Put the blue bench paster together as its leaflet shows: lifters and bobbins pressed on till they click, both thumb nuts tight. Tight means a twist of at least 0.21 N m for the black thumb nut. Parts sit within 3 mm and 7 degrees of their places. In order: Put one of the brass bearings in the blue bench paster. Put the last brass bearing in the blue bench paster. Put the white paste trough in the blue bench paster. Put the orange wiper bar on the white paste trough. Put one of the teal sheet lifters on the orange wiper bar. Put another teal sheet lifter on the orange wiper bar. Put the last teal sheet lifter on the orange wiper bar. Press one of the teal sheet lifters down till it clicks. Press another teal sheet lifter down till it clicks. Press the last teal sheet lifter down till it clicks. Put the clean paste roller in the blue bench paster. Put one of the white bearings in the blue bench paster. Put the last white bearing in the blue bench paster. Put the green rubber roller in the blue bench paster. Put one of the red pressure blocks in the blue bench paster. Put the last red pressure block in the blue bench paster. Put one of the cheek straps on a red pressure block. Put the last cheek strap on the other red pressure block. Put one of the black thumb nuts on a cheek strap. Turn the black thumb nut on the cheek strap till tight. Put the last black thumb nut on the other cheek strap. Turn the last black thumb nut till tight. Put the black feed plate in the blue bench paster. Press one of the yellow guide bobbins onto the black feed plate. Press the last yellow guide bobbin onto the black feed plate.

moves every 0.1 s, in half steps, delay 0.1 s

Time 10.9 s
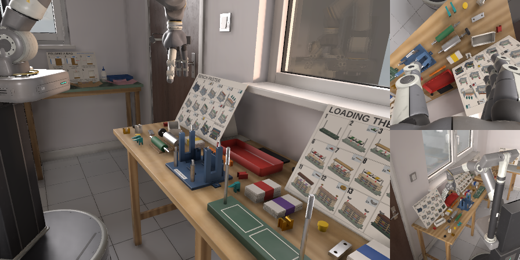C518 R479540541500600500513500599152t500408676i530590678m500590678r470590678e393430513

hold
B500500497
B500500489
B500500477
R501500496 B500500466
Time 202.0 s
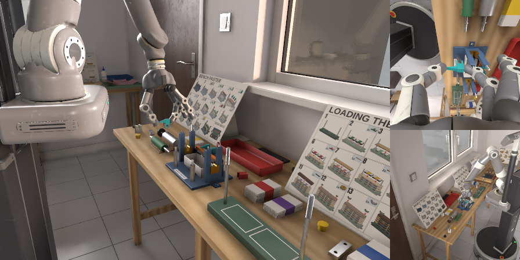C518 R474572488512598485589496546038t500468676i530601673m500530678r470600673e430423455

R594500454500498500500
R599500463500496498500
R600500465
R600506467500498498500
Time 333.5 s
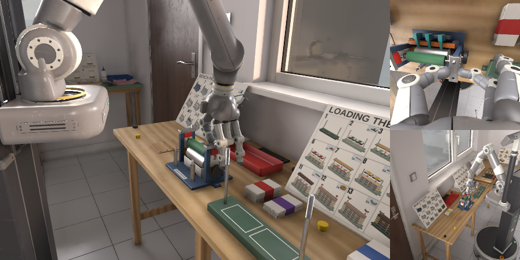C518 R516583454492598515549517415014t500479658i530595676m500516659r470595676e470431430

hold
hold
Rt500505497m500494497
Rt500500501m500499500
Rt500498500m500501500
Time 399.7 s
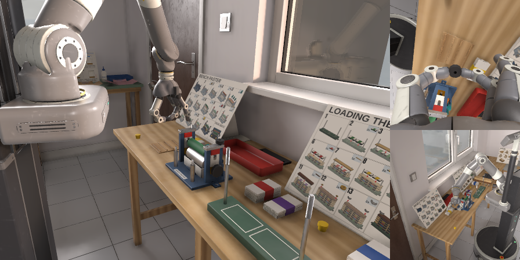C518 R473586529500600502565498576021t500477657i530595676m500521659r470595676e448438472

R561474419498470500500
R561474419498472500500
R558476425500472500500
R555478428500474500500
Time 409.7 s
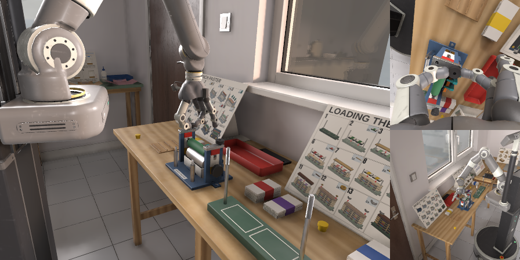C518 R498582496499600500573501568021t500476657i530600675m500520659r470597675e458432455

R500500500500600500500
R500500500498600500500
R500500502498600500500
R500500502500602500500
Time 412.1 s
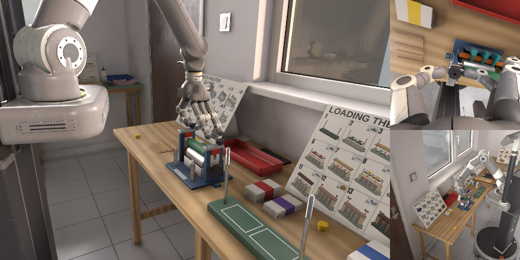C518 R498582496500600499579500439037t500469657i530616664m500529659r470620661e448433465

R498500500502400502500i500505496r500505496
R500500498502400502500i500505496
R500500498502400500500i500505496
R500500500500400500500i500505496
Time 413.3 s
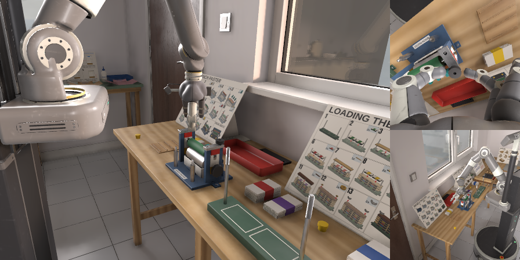C518 R498582496499600499483500599037t500468657i530625657m500529659r470625657e465433448

R500500500502400500500
R500500500502400500500
R502500500500406500500t500504501m500497501
R500500500500444500500t500512501m500489501
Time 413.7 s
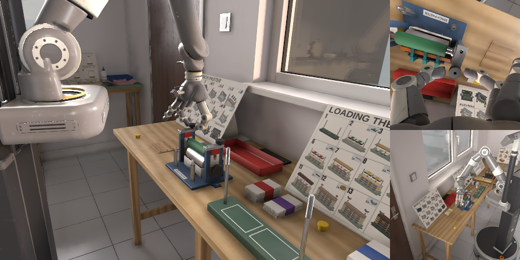C518 R498582496500600500425500566037t500469657i530625657m500529659r470625657e468434444

R500500500500484500500m500488500
Rt500500499m500499499
Rt500500498i500497503m500497497r500498502
Rt500502497i500493506m500492495r500494505
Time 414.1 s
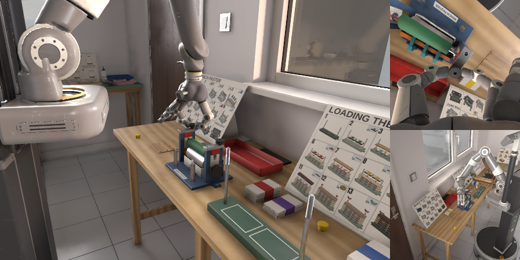C518 R498582496500600500415500553024t500475658i530625657m500523660r470625657e470435442

Rt500505497i500493506m500490495r500491508
R500498500500508500500i500492506r500492507
R500498500500544500500t500507498i500492506m500490496r500492506
R500498498500582500500i500492506r500492506
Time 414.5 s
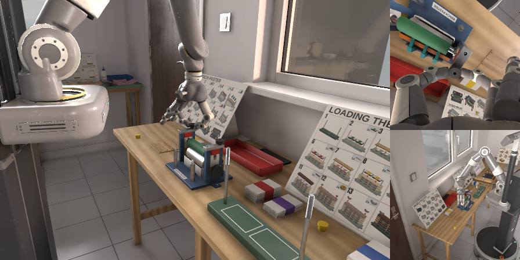C518 R498582496499600500419500559021t500476657i530616664m500521659r470616664e470435443

R500498500500600500500i500492505m500490496
R500498500500602500500i500492505m500489495r500498501
R500498500500602500500i500493504
R500500500498602500500i500492504
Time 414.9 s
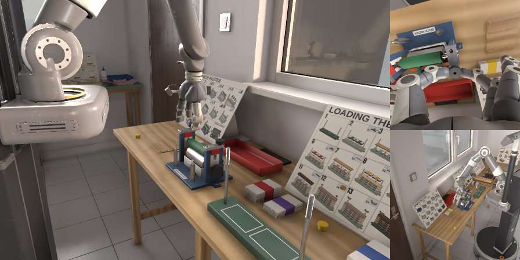C518 R498582496499600500493500600021t500477657i530606671m500521659r470608670e464433449

R500500500498602500500i500493504r500497502
R500498500500600500500i500494503r500495503
R500498500500600500500i500495502
R500500500498600500500
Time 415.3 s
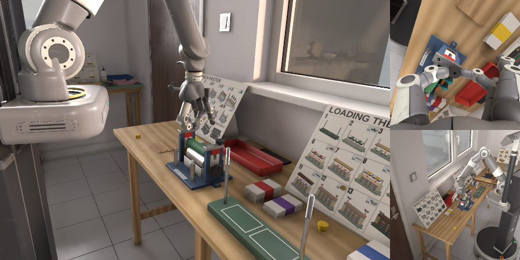C518 R498582496499600500558501581021t500477658i530599675m500521659r470605672e460432453

R500500502498602500500i500497501r500498501
R500498502500602498500e469500530
R500498502500600498500
R500500502498600500500r500498501
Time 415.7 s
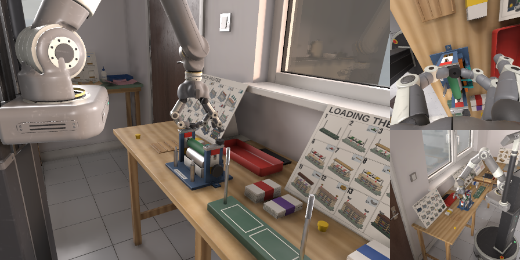C518 R498582496500600500600500505021t500477658i530595676m500520659r470602673e453432460

R500500502498602500500
R502498502500602500500
R502498502500600500500
R502500500498600500500
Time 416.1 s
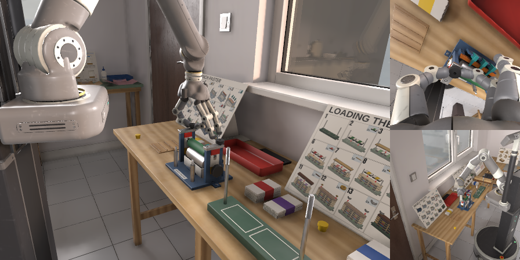C518 R498582496499600500580501440021t500477658i530595676m500520659r470601674e449433464

R502500502498602498500
R502498502498602498500
R502498500500600500500
R502500500500600500500m500489495r500498501
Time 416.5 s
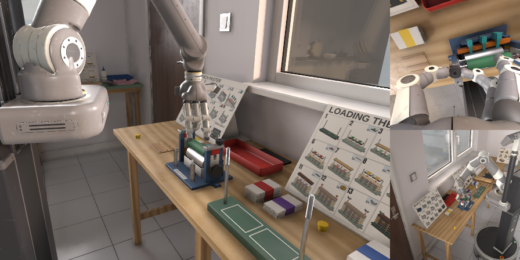C518 R498582496500600500513500401021t500477658i530595676m500521660r470601674e442435471

R502500500498602500500
R502500500498594500500t500505498m500491497r500499500
R502500500498556500500t500502499m500497499r500501500
R502500500500512500500t500499500m500500499r500502499
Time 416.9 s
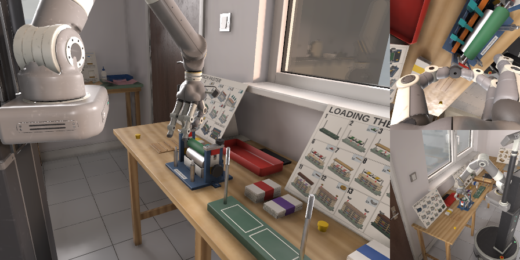C518 R498582496500600500444500417021t500477658i530595676m500521660r470599675e435438478

R500500500500458500500t500497500m500502499
R500500498500416500500t500496500m500502499
R500500498500400500500t500495501m500503500
R500500498500396500500t500492501i500514493m500506500r500512493
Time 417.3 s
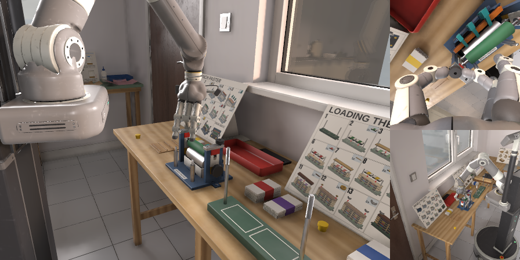C518 R498582496500600500481500402027t500474658i530595676m500525660r470601674e438437476

R500500500500398502500t500495500i500520489r500515490
R500500500500398502500i500522486m500503500r500517488
R500500500502398500500i500515489r500510492
R500498500502398500500i500511491r500510492
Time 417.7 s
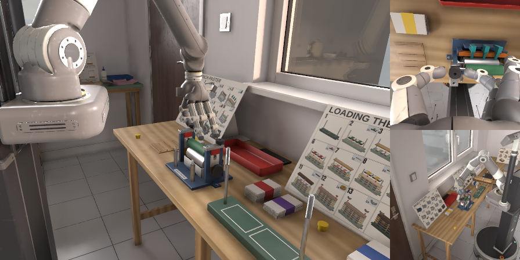C518 R498582496500600500565500424037t500469658i530617663m500529660r470615665e446434467

R498498498500400502500r500509492
R500500498500400502500i500504497r500507493
R500500500502398500500i500502498
R500500500502398500500r500505496
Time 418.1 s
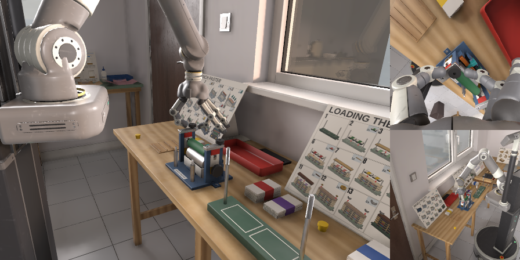C518 R498582496500600500600500494038t500469658i530624657m500529660r470620661e452432461

R500500500500400500500
R500500500500400502500
R500500498500400502500
R500500498500400500500
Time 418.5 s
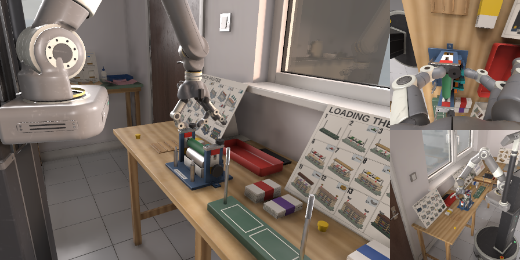C518 R498582496500600499580501560038t500469658i530624657m500529660r470623659e456432457

R500500500502400500500
R500500500502398502500
R500500498500398502500
R500500500500400500500
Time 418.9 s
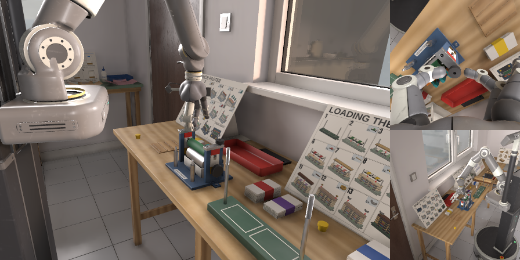C518 R498582496499600500513500599038t500469658i530624657m500529660r470623658e462433451

R500500500500400500500
R500500500500400500500
R500500500502400500500
R500500500502406500500t500504500m500496500r500501499
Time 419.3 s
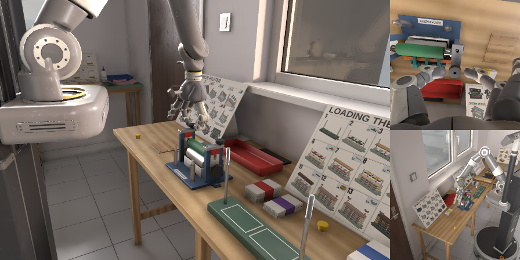C518 R498582496500600500439500579038t500469658i530624657m500529660r470623658e467434445

R500500500500444500500t500512500m500488500e508504492
hold
R500498502500500500500t500499500m500499500
Rt500499499i500498502m500498498r500500499
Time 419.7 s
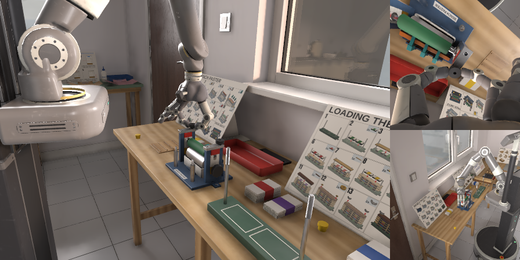C518 R498582496500600500415500553023t500476659i530624657m500522661r470622659e470434443

Rt500502497i500495504m500493495r500497503
R500500500t500505497i500493506m500490495r500493506
Ri500492506r500492506
R500500498500506500500t500507498i500492506m500490496r500492506
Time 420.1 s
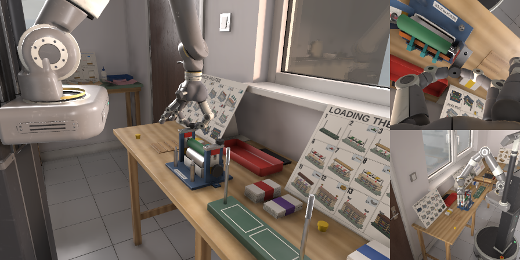C518 R498582496500600500415500553022t500476657i530619661m500521659r470617663e470434443

R500498498500544500500i500492506r500494505
R500498498500584500500i500492505m500490496r500494504
R500500500500600500500i500492505r500496502
R500500500500602500500i500492505m500489495r500498501
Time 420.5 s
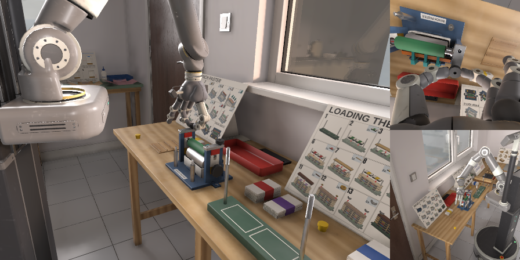C518 R498582496500600500446500584021t500477657i530609668m500521659r470608671e468434445

R500500500500600500500i500492505
R500500500500600500500i500492504
R500498500498602500500i500491504
R500498500498602500500
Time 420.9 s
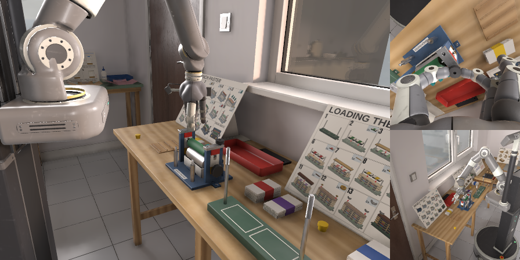C518 R498582496500600500522500597020t500477657i530600674m500521659r470603673e463433450

R500500500500600500500
R500500500500602500500
R500500502500602500500
R500500502500600500500
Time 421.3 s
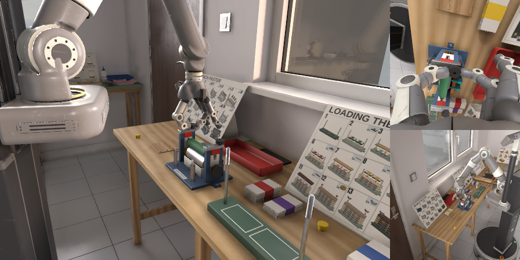C518 R498582496499600500590501543020t500476658i530595675m500520659r470603673e456432457

R500498502498600500500
R500500502498602500500
R500500502498602498500
R500498502498602498500
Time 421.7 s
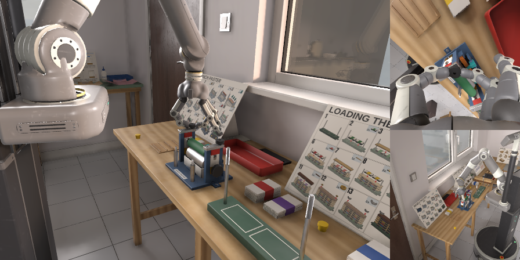C518 R498582496499600500597501475021t500476658i530595675m500520659r470603673e452433461

R502500502500602500500e468506532
R502500502500600500500
R502498502498600500500
R502500502498600500500
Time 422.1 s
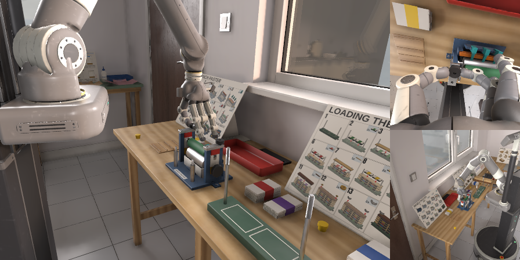C518 R498582496499600500550500414021t500477658i530595675m500520659r470603673e445434468

R502500502498600498500
R502500500498602498500
R502500500500602500500
R502500500500594500500t500505498m500492497r500504498
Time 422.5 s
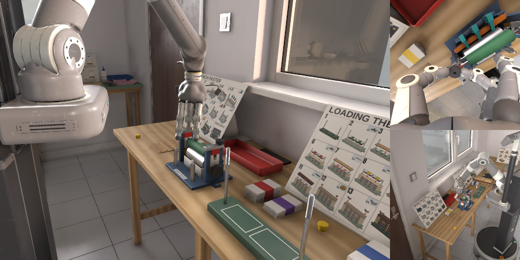C518 R498582496500600500473500404021t500477657i530595675m500521659r470603673e438437474

R502500500498558500500t500501499m500497499r500501499
R502500500498512500500t500499500m500501500r500500499
R502500498500458500500t500497500m500501500r500499501
R502500498500414500500t500496500m500502499r500496503
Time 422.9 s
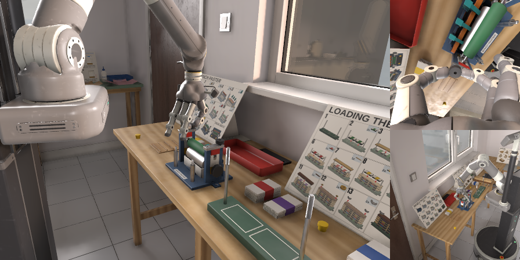C518 R498582496500600500446500416023t500476658i530595675m500523660r470603673e434439479

R500500498500398500500t500495500m500503499r500498502
R500500500500396502500t500493500i500513493m500506499r500510493
R498500500500398502500t500495500i500517491m500505500r500510494
R500500500502398500500i500521488r500516489
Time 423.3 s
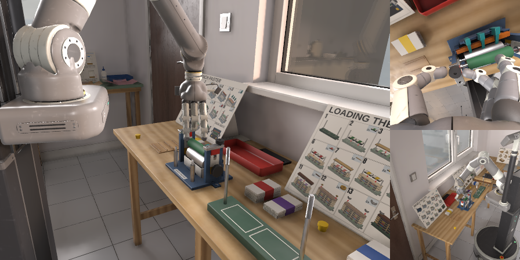C518 R498582496500600499521499402033t500471657i530601673m500527659r470606671e441436472

R500500500502400500500i500514491m500501501r500509493
R500498500500398500500i500512491
R500498500500398502500i500508493r500505496
R500500498500400502500i500506495r500506495
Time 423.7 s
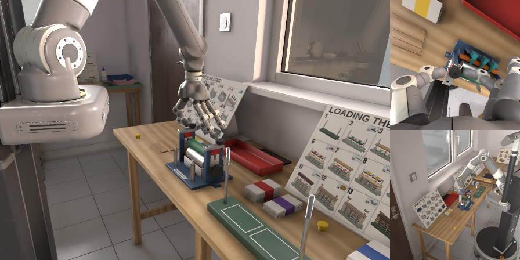C518 R498582496500600499585500447038t500468657i530620661m500529660r470614666e447433466

R500500498502400500500
R498500500502400500500r500505496
R500500500500400502500r500505496
R500500500500400502500r500505496
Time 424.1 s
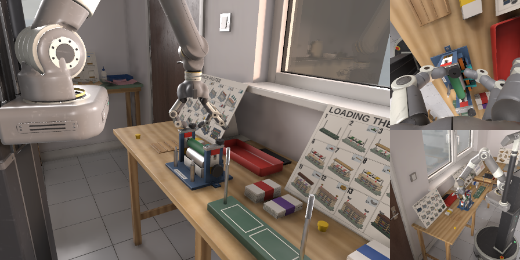C518 R498582496500600500597500523038t500468657i530624657m500529660r470619662e453432459

R500500498500398502500r500505495
R500500498500398500500
R500500500502400500500
R500500500502400502500
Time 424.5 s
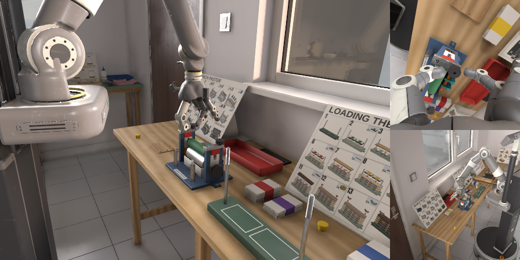C518 R498582496500600500551500586038t500468657i530624657m500529660r470624658e459432454

R500500498500400500500
R500500500500400500500
R500500500500400500500
R500500500500400500500
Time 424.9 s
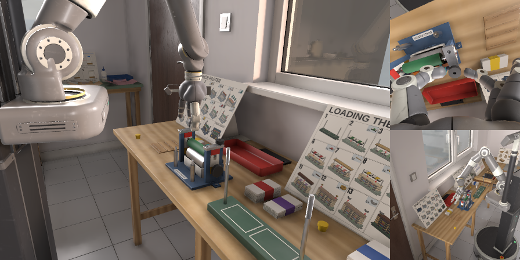C518 R498582496500600500474500597038t500468657i530624657m500529660r470625657e464433448

R500500500500398502500
R500500500500406502500t500504501m500496500
R500500500502444500500t500512501m500488500
Rt500512500m500488500
